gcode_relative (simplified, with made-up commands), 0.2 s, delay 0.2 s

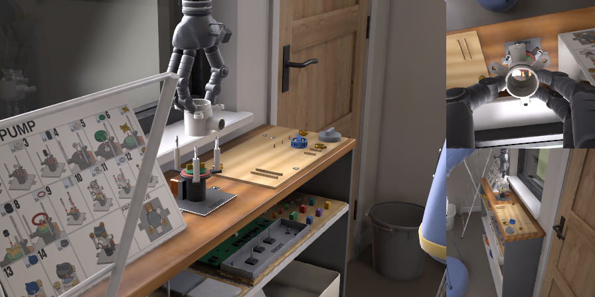R 640 195 1087, 0 -1 -100, 16 99 -1, 44, tips 0 -33 176, 15 33 178, -15 33 178. Camera -175 1274 1427, 54 -78 -32, -82 -57 0

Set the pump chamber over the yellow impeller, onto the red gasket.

G91 G1 X0.3 Y1.4 Z-18.4 A0.0 B0.0 C0.0 S29.5
